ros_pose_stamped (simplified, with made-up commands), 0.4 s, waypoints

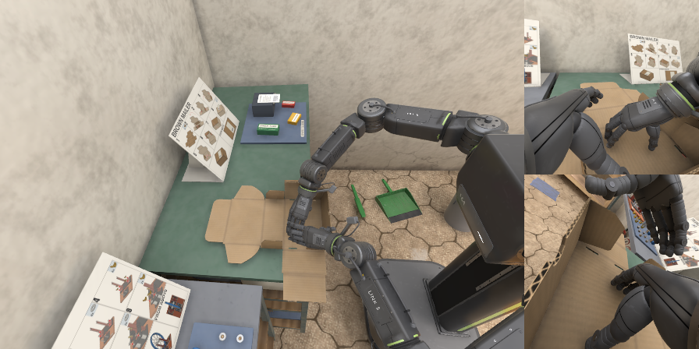R 566 -74 13, 6 0 -100, 35 94 2, 81, tips 13 -8 103, 18 86 105, 3 86 105, -11 86 103, -23 85 87. L 540 -17 98, 9 -74 -67, -99 -2 -10, 81, tips 10 30 89, 18 -110 89, 3 -111 91, -10 -112 88, -26 -105 70. Base. Camera 577 416 844, 14 -65 -75, -99 -11 -10
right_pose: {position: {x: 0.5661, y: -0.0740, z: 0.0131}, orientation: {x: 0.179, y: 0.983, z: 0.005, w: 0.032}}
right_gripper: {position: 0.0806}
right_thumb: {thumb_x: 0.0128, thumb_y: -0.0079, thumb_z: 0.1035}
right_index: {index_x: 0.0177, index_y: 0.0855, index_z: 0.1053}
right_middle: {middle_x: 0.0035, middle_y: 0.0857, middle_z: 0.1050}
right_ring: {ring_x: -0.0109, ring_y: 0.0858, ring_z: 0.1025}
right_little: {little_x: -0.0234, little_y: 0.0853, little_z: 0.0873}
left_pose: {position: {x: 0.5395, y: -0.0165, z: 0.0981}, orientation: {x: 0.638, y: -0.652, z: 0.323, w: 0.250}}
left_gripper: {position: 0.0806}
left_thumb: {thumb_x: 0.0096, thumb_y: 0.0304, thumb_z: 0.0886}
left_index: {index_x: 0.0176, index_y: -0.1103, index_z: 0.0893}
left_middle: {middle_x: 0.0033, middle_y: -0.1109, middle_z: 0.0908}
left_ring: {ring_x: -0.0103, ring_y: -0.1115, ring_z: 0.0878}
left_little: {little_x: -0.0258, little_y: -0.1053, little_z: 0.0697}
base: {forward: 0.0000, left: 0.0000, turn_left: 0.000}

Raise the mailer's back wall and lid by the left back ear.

right_pose: {position: {x: 0.5659, y: -0.0764, z: 0.0004}, orientation: {x: 0.181, y: 0.983, z: -0.008, w: 0.025}}
right_gripper: {position: 0.0655}
right_thumb: {thumb_x: 0.0147, thumb_y: -0.0030, thumb_z: 0.1045}
right_index: {index_x: 0.0177, index_y: 0.0846, index_z: 0.1053}
right_middle: {middle_x: 0.0023, middle_y: 0.0772, middle_z: 0.1071}
right_ring: {ring_x: -0.0108, ring_y: 0.0860, ring_z: 0.1025}
right_little: {little_x: -0.0234, little_y: 0.0854, little_z: 0.0872}
left_pose: {position: {x: 0.6096, y: -0.0125, z: 0.1224}, orientation: {x: 0.685, y: -0.594, z: 0.200, w: 0.371}}
left_thumb: {thumb_x: 0.0119, thumb_y: 0.0310, thumb_z: 0.0887}
left_index: {index_x: 0.0175, index_y: -0.1101, index_z: 0.0889}
left_middle: {middle_x: 0.0033, middle_y: -0.1108, middle_z: 0.0909}
left_little: {little_x: -0.0247, little_y: -0.1051, little_z: 0.0698}
base: {forward: 0.0000, left: 0.0001, turn_left: 0.001}
